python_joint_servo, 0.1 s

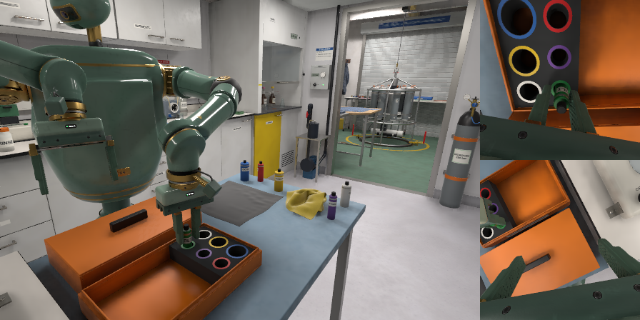R joints -59 147 62 125 103 -79 115, 428 -128 199, 33 0 -94, 0 -100 0, 110. L joints 90 9 -105 67 117 -87 83, 532 44 65, 0 0 -100, 0 -100 0, 27. Torso joints 388. Base. Camera 1013 -168 391, -77 57 -29, 59 80 0
right.servo_j([-1.022, 2.561, 1.081, 2.185, 1.801, -1.385, 2.001])
right.gripper.move(0.110)
left.servo_j([1.569, 0.161, -1.834, 1.168, 2.049, -1.524, 1.455])
left.gripper.move(0.027)
torso.move(0.388)
base.move(0.000, 0.000, 0.000)

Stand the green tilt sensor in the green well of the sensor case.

left.servo_j([1.572, 0.163, -1.833, 1.173, 2.049, -1.525, 1.457])
left.gripper.move(0.034)
